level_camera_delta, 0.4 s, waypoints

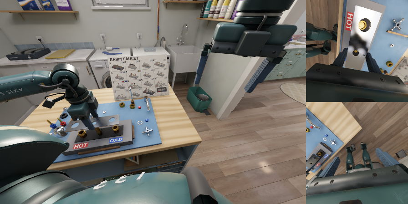R 180 135 232, 0 100 0, 94 0 -33, 110. L -256 349 277, 0 100 -1, -18 1 98, 56. Base. Camera 492, 0 66 76, 100 0 0

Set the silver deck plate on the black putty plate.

R500500500 L500527500500500500490 B500500500
